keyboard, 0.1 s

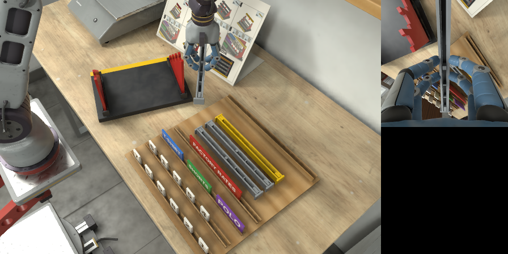R 33 688 753, 1 100 0, 100 -1 -7, 13, tips 19 -15 146, 18 15 146, -18 15 146, -18 -15 145. Base. Camera 900, 0 80 60, 100 0 0

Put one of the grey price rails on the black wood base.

> a18 r11 w10 e4 x13
